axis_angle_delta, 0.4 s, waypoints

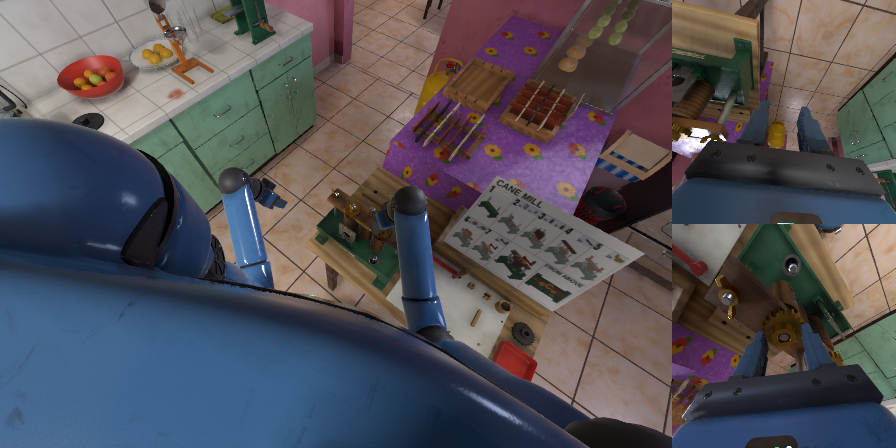R 466 29 1031, 16 14 -98, -67 74 0, 48. L 421 396 1014, 41 -11 -90, 26 97 0, 41. Base. Camera 88 26 1731, 41 19 -89, 41 -91 0

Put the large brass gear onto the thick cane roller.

right position: -0.9 -0.4 4.0; rotation: -0.84 -0.53 0.08 0.4
left position: -0.1 0.0 -0.1; rotation: 0.24 -0.94 -0.23 0.8
